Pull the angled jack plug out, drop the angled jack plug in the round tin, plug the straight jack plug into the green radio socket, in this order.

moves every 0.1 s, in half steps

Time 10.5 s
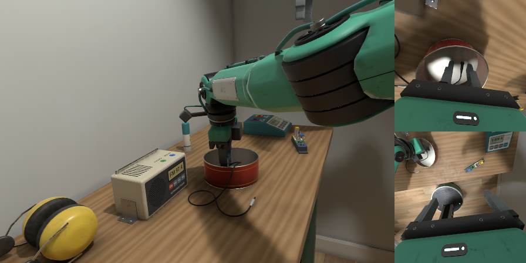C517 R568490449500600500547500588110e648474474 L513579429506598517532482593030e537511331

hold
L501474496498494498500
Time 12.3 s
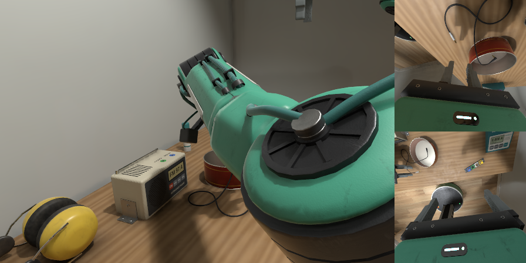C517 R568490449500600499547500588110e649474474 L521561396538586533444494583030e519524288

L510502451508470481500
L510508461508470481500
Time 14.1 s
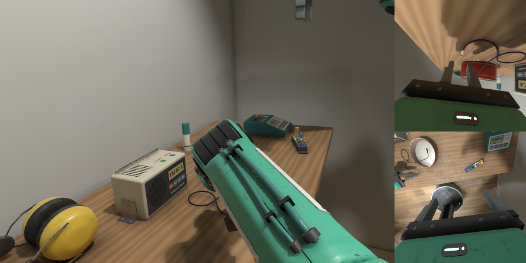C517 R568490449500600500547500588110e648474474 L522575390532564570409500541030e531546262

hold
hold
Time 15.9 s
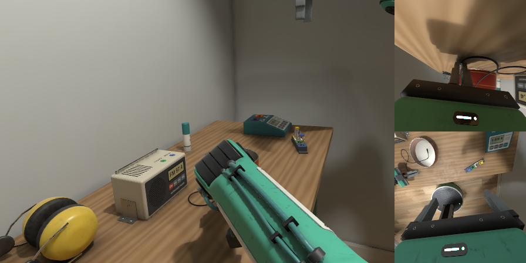C517 R568490449500600500547500588110e648474474 L522582391531564570409500541005e534548263

L501472496495506503500
L499452496491512506500
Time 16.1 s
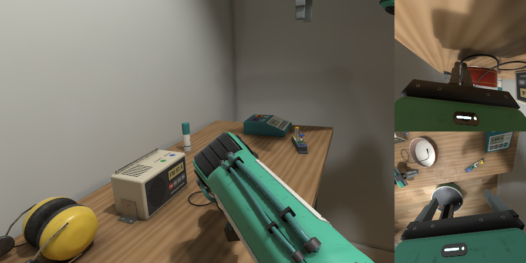C517 R568490449500600500547500588110e648474474 L522579391532566568410499543005e532547263

L495442497486518507500
L492446498481522510500e455446540
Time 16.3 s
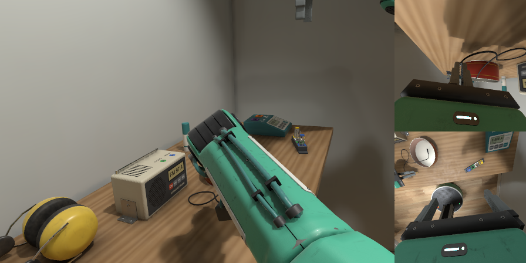C517 R568490449500600500547500588110e648474474 L521573391535571562413499550005e529543265

L484458499479526512500
L478470499479528514500
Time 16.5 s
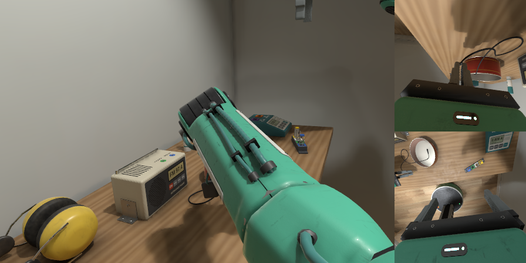C517 R568490449500600500547500588110e648474474 L519569391537577552419499558005e524537270

L475474501478528516500
L475474503480526518500
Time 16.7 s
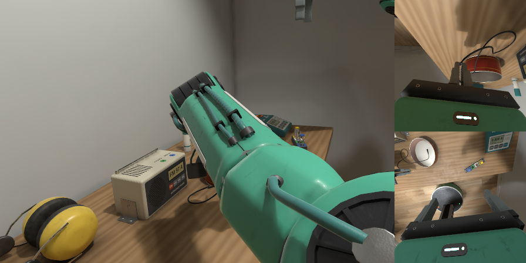C517 R568490449501600500547500588110e649474474 L516567391537583542425499566005e521532276

L475474503480526518500
L473476503482528519500
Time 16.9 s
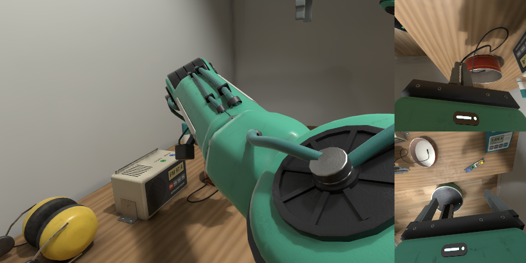C517 R568490449500600500547500588110e649474474 L514564392535588533432500573005e518526281

L471474502483528521500
L471474502483528521500
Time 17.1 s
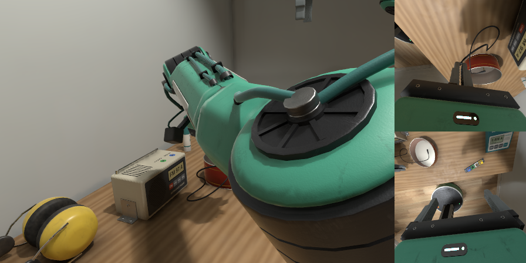C517 R568490449500600500547500588110e649474474 L510562392531592524440499580005e517521287

L471472502485528523500
L473474503485528523500
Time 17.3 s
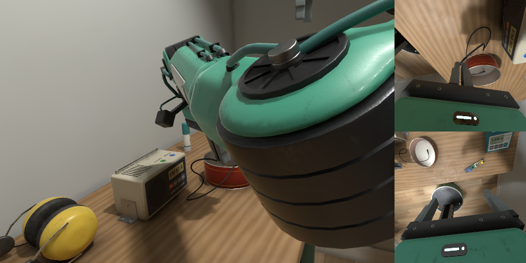C517 R568490449500600500547500588110e649474474 L507559393525596516449499586005e516516292

L471474504487526524500
L471476504489526524500
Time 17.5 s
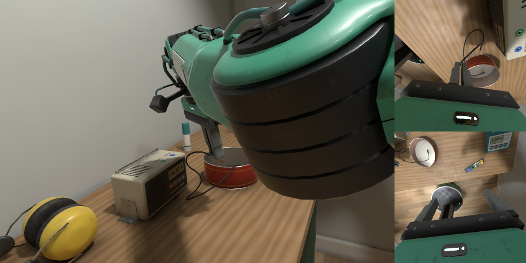C517 R568490449500600500547500588110e649474474 L504556394518598509457499590005e515511296

L471478504491528525500
L471482504491528525500
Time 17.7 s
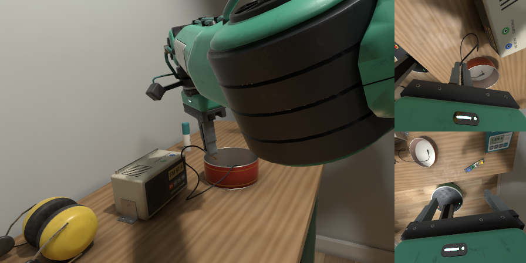C517 R568490449500600500547500588110e649474474 L501555394510599504467499594005e515507299

L473484504493528525500
L473486504493528525500e499466522
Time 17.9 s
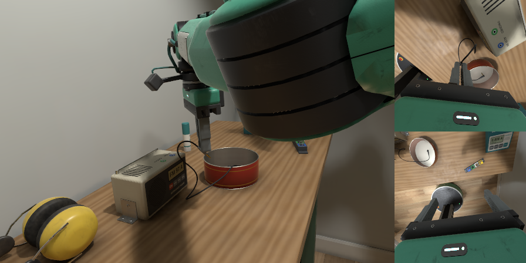C517 R568490449500600500547500588110e649474474 L498553395501600501477500597005e515504302

L473488504495526525500
L472490506497526526500
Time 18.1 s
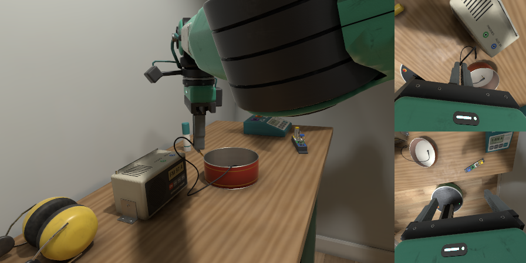C517 R568490449500600500547500588110e649474474 L495552396491600499487500599005e514500303

L474492507498528528500
L474492507500528529500
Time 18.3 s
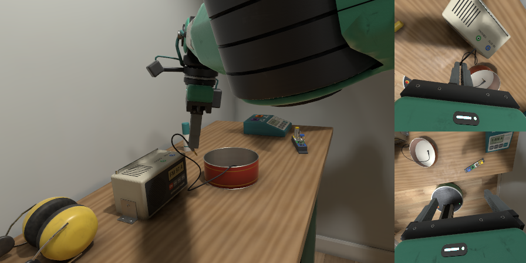C517 R568490449500600500547500588110e648474474 L492552397481598500497500600005e514499304

L474492509501528527500
L474490509501528525500
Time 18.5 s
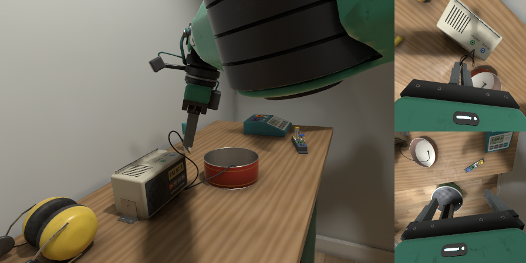C517 R568490449500600500547500588110e648474474 L489551398472596502508500600005e514497303

L474490509503528525500
L474492509505526526500
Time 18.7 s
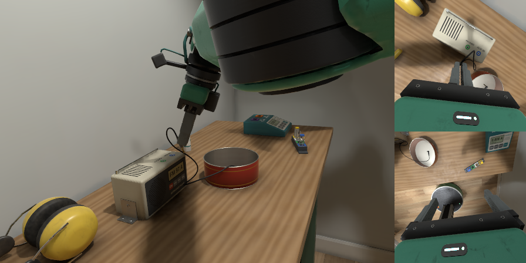C517 R568490449500600500547500588110e648474474 L486550400463593507518500598005e513496302

L474490509507526526500
L475492511509528526500e492492482
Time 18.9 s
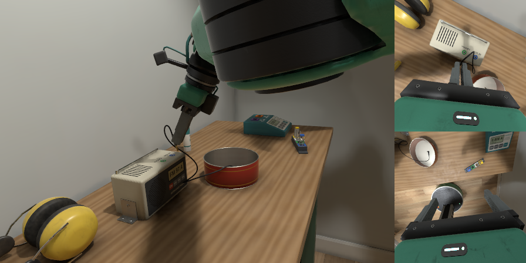C517 R568490449500600500547500588110e648474474 L483549401456589513527500596005e512496300

L475498511509526524500
L478506510508522520500
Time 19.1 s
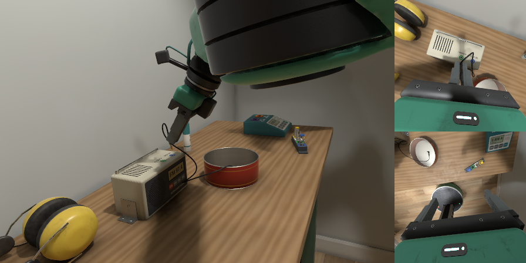C517 R568490449500600500547500588110e649474474 L480549402450584520536500593005e511495298

L480516510507520516500
L480518510507516514500
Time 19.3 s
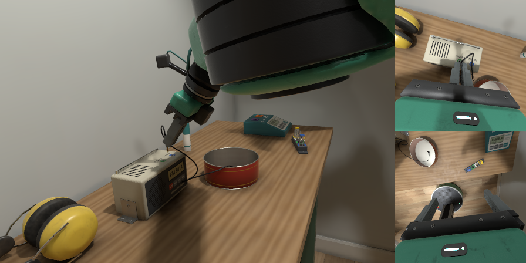C517 R568490449500600500547500588110e649474474 L478552404447581525543500590005e511496296

L482518507506514511500
L489514504504510509500
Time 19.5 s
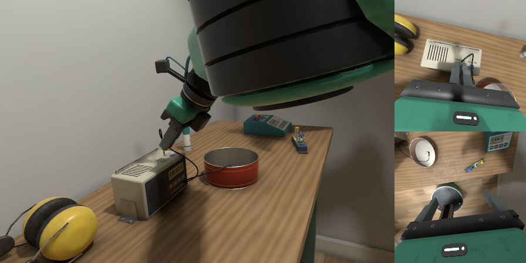C517 R568490449500600500547500588110e649474474 L476554405445578529547500588005e511498295

L496506501503506505500
hold
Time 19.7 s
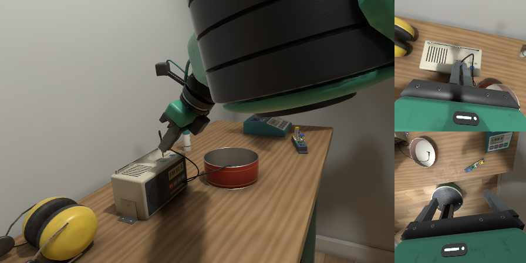C517 R568490449500600500547500588110e649474474 L475554405444577531548500588005e511499295

hold
hold
